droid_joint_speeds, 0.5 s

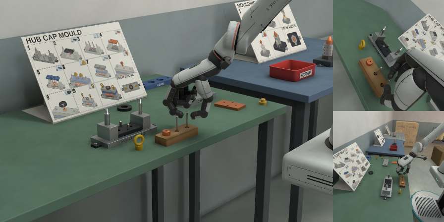R joints -7 3 134 66 16 -89, 543 133 50, 4 3 -100, 89 46 4, 8, tips 25 46 154, 25 88 156, 9 62 105, -14 57 93, -31 55 85. Torso joints 489. Base. Camera -476 1363 608, 63 -71 -32, -75 -67 -1

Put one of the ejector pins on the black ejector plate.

[-0.01, 0.01, 0.00, 0.00, -0.01, 0.01, 0.95, 0.000, 0.000, 0.000, 0.000, 0.000, 0.000, 0.000, 0.000, 0.000, 0.000, 0.000, 0.000, 0.000, 0.000, 0.000, 0.000, 0.000, 0.000, 0.000]
